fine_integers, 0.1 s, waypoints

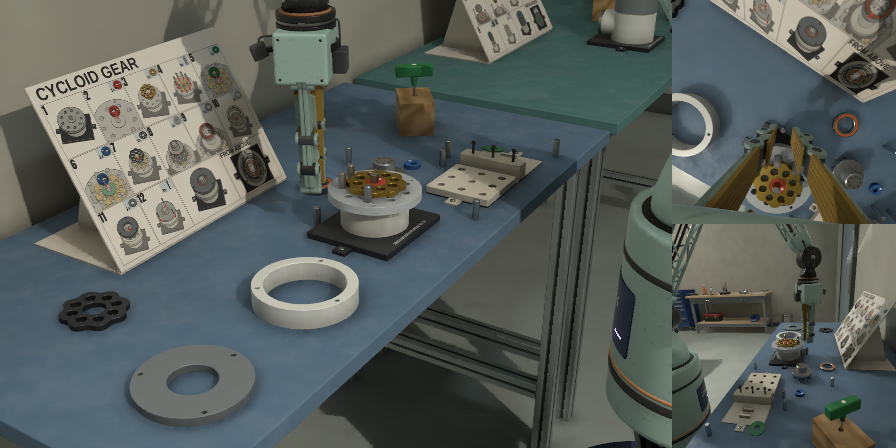R 639 -5 93, -1 0 -100, 2 -100 0, 30. Base. Camera 363 1304 653, 16 -88 -44, -99 -17 -2
63860,-510,9300,-31411,-359,221,2961,0,0,0

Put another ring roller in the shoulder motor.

63903,-571,7675,-31454,-349,-14,2961,19,32,7
